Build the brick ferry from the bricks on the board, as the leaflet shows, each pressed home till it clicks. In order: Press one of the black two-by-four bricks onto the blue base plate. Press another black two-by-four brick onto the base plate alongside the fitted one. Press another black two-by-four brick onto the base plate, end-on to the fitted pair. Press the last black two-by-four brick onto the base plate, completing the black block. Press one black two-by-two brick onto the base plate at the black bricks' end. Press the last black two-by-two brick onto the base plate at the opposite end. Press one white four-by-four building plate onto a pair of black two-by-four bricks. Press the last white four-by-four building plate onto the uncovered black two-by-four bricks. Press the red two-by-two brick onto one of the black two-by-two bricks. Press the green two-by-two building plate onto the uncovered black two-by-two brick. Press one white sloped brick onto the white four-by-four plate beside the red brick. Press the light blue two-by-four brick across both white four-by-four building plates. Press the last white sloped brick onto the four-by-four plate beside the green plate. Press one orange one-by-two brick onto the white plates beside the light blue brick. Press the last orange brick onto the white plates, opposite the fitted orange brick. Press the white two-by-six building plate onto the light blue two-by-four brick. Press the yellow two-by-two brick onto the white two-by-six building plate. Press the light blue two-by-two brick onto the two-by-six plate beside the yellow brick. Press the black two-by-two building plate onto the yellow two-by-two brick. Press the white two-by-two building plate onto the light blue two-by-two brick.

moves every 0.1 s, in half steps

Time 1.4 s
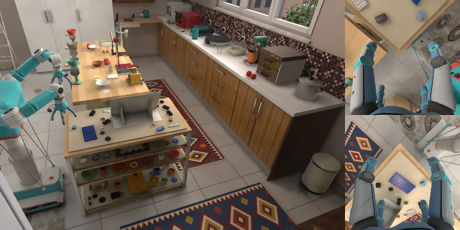C534 R325733571500600499466501594126t500427623i572500623m500572623r428500623e292693505 L285721668500600500533500406126t500573623i573500623m500427623r427500623e235679713

R498502497 L500500496
Ri502500499r498500499
Ri509500496r491500496
Ri512500494r488500494
Ri519500488r481500488
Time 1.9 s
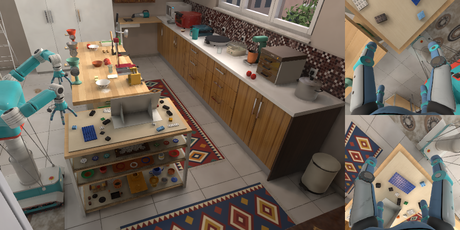C534 R325733571500600499466501594126t500427623i579500620m500572623r421500620e292693505 L285721668500600499533499406126t500573623i573500623m500427623r427500623e235679713

Ri515500490r485500490
Ri511500492r489500492
Ri506500495r494500495
hold
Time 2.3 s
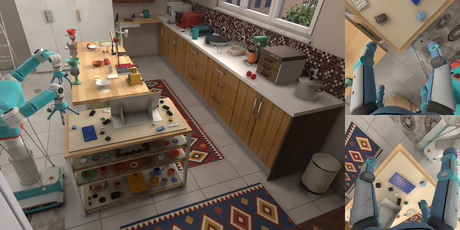C534 R325733571500600499466501594126t500427623i594500610m500572623r406500610e292693505 L285721668500600499533499406126t500573623i573500623m500427623r427500623e235679713

Rt500501500i502500498m500499500r498500498
R500502496500494500500t500509500m500491500
R501502495502488499500t500512500m500488500
R504502491502478499500t500511500m500489500
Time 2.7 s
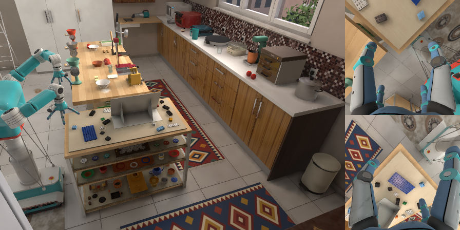C534 R325733571500600499462501592116t500435624i596500608m500564624r404500608e292693505 L285721668500600499533499406126t500573623i573500623m500427623r427500623e235679713

R505502488502468499500t500508499m500490499
R505502485501462497500t500506500m500490500
R507502484501462497500t500505500m500489500
R507502484502462499500t500506500m500488500
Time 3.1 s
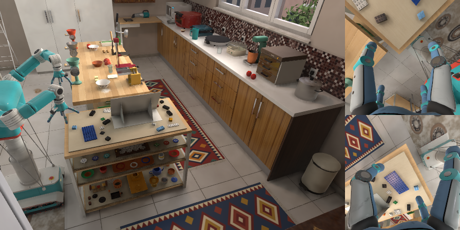C534 R326733569502600500439501579095t500444623i596500608m500552623r404500608e291695503 L285721668500600499533499406126t500573623i573500623m500427623r427500623e235679713

R509502483502462499500t500507500m500489500
R508502482501462497500t500508500m500489500
R508502482502462499500t500508500m500488500
R506502483502462499500t500507500m500488500
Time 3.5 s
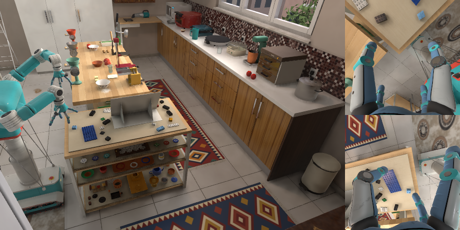C534 R328733566502600501419501559073t500453623i596500608m500539623r404500608e290696501 L285721668500600499533499406126t500573623i573500623m500427623r427500623e235679713

R507502484502462499500t500507500m500488500
R509502483502462499500t500511500m500487500
R508504482502462499500t500512500m500487500
R508504482502462499500t500512500m500487500
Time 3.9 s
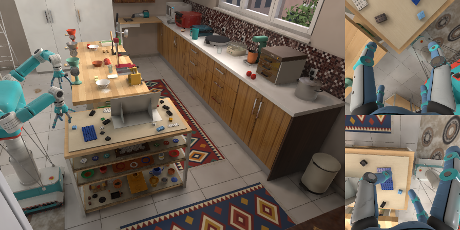C534 R330733562502600503406501534047t500465623i596500608m500525624r404500608e289697499 L285721668500600499533499406126t500573623i573500623m500427623r427500623e235679713

R507502484502462499500t500513500m500494500
R507502484502462499500t500513500m500493499
R508502482502462499500t500513499
R508502482502462499500t500504498i499500501m500490497r501500501
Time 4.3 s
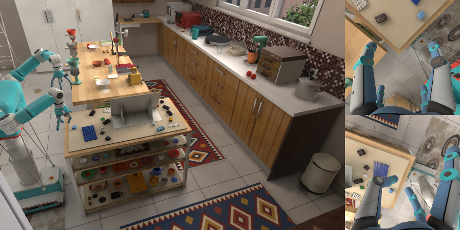C534 R332733559501600505400501505022t500481623i596500608m500516623r404500608e289698497 L285721668500600499533499406126t500573623i573500623m500427623r427500623e235679713

R508502482503462501500t500511494i497500503m500479489r503500503e507494512
R509502483501462502500t500503499i500500501m500496498r500500501e505490513
R509502483500462500500t500510496i497500503m500490494r503500503e508494514
R507502484502462499500t500497504i501500499m500511506r499500499
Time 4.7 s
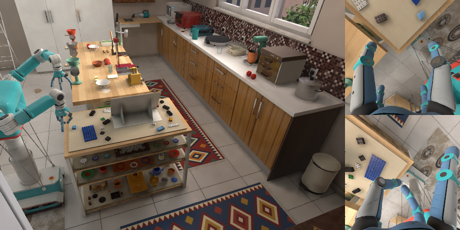C534 R333733556499600506403501477003t500488620i595500610m500504618r405500610e288698497 L285721668500600499533499406126t500573623i573500623m500427623r427500623e235679713

R508502482503462501500t500498501i501500499m500503502r499500499
R508504482503462501500t500496503m500511505
R509502483502462499500i503500498r497500498
R509502483500462500500
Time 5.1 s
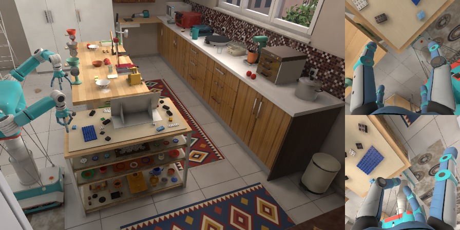C534 R335733553497600507413501450013t500486622i595500610m500512622r405500610e288700496 L285721668500600499533499406126t500573623i573500623m500427623r427500623e235678713

R509504483501462502500
R507504484501462502500i501500499r499500499
R507502484503462501500
R507502484502462499500
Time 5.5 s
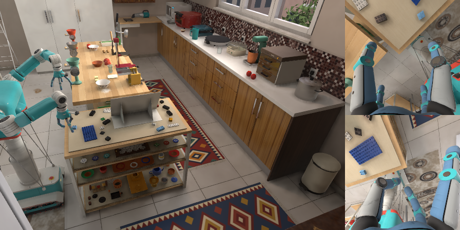C534 R337733550494600507431501428015t500486623i596500608m500515623r404500608e289701496 L285721668500600499533499406126t500573623i573500623m500427623r427500623e235678713

R509502483500462500500
R506502487501472502500
R502502492501488502500
hold
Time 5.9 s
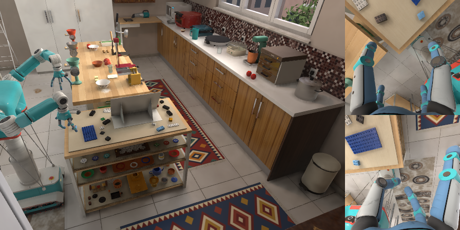C534 R338733548492600506446501416015t500486623i597500608m500515623r403500608e289701497 L285721668500600499533499406126t500573623i573500623m500427623r427500623e235678713

hold
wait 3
R500504496
hold
hold
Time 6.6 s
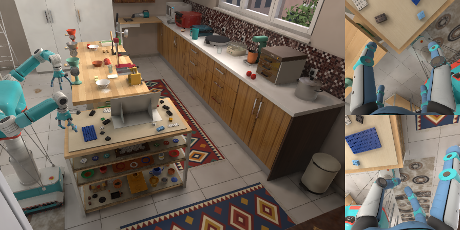C534 R338733548492600506446501416015t500486623i597500608m500515623r403500608e289701497 L285721668500600499533499406126t500573623i573500623m500427623r427500623e235678713

R500504496500498500500
R504504491500484500500
R508502486501470502500
R509502483501462502500
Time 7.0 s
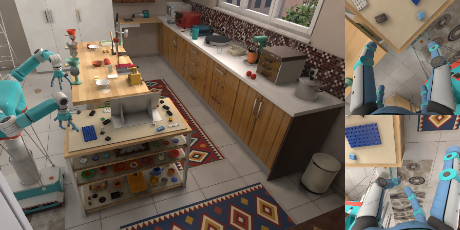C534 R339733546491599505459500409015t500486623i597500608m500515623r403500608e290702497 L285721668500600499533499406126t500573623i573500623m500427623r427500623e235678713

R507502484500460500500
R507502484500462500500
R509504483501462502500
R509504483501462502500
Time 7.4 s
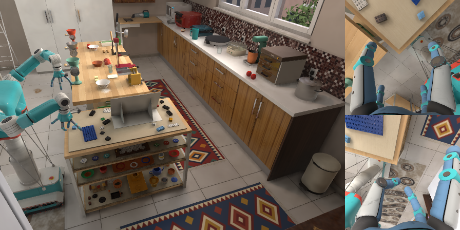C534 R341734543489599502487501401015t500486623i597500608m500515623r403500608e291702498 L285721668500600499533499406126t500573623i573500623m500427623r427500623e235678713

R509504483499462503500e506484518
R509502483498462501500e507478519
R507500484500462500500e504484514 L499500498
R507502484501462502500e506488515
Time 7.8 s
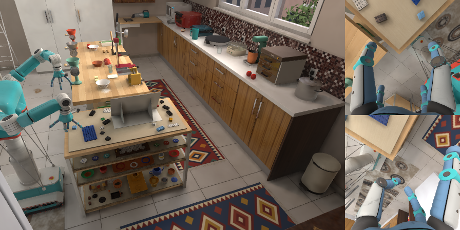C534 R342734540488599498516500401015t500486623i597500608m500515623r403500608e291700499 L285721668500600499533499406126t500573623i573500623m500427623r427500623e235679713

R509502483501462502500e505484516
R509502483498462501500e505486516
R509502483498462501500
R509502483500462500500
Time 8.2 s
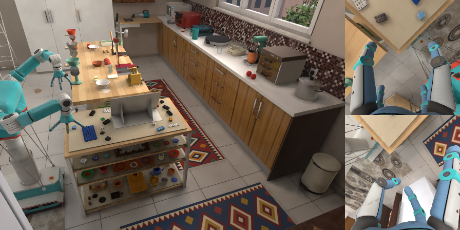C534 R344734537487599494543500410015t500486623i597500608m500515623r403500608e291699500 L285721668500600499533499406126t500573623i573500623m500427623r427500623e235679713

R507502484500462500500e503482512
R507502484498462501500e501480513
R507504484498462501500
R509516483498462501500
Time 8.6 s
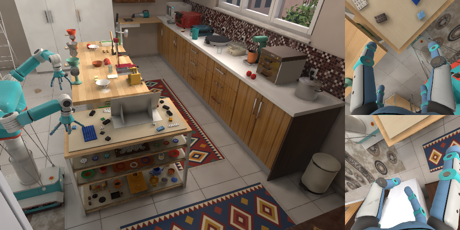C534 R346734534489599490567500426015t500486623i597500608m500515623r403500608e291698501 L285721668500600499533499406126t500573623i573500623m500427623r427500623e235679713

R509530483498462501500
R507554484498462501500
R509576483498462501500
R509588483500462500500
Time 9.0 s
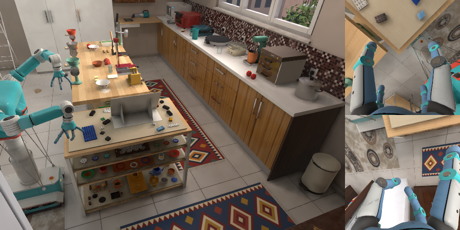C534 R347747530492599485585500448015t500486623i597500608m500515623r403500608e291702499 L285721668500600499533499406126t500573623i573500623m500427623r427500623e235679713

R509588483500462500500
R508588486498462501500
R508588486498462501500
R508588486500462500500
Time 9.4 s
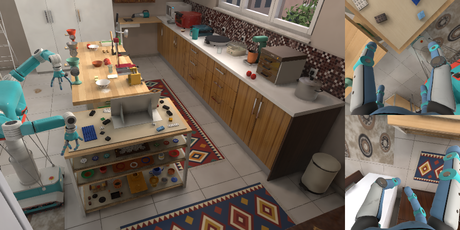C534 R349765528495598483597500475015t500486623i597500608m500515623r403500608e291708496 L285721668500600499533499406126t500573623i573500623m500427623r427500623e235679713

R509586483500464500500
R507574484497464499500
R506558487499464498500
R504538491500472500500
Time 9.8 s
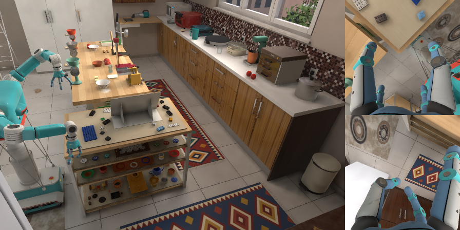C534 R351779525500598481600500501016t500486623i597500608m500515623r403500608e291714495 L285721668500600499533499406126t500573623i573500623m500427623r427500623e235679713

R502524492500482500500
R502512496500490500500
R501506497
hold
hold
